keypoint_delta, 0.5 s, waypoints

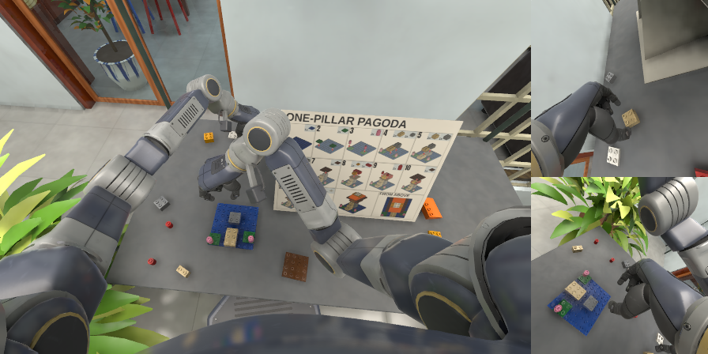R -107 501 240, 1 100 0, -100 1 -9, 23, tips 15 20 124, 15 73 125, 6 43 74, -10 40 66, -22 39 59. L -45 589 503, 0 100 0, -95 0 -31, 32, tips 14 -14 124, 15 -79 126, 6 -43 74, -10 -40 66, -22 -39 59. Base. Camera 643, 0 86 51, 100 0 0

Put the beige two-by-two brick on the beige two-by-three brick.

R499500499506500502497500501t499500500i500500500m500500499r500500500l500500500 L500516500507500503492500497t500494500i500505500m500500500r500500500l500500500 B500500500
